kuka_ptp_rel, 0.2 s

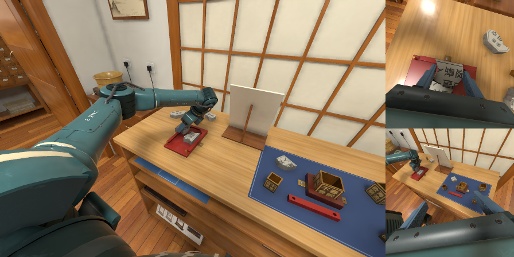R joints 102 89 -36 133 -58 86 19, 287 -255 398, 64 44 -63, 61 -79 7, 110. L joints 89 40 -99 74 -116 100 124, 554 379 68, -1 56 -83, 100 1 -1, 62. Torso joints 381. Base. Head 32 36. Camera 103 46 464, 68 43 -59, 53 -85 0

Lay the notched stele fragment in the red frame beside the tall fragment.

L: PTP_REL {A1 -0.20, A2 0.16, A3 0.17, A4 -0.61, A5 0.00, A6 -0.74, A7 -0.43}
L: GRIP(52.1)
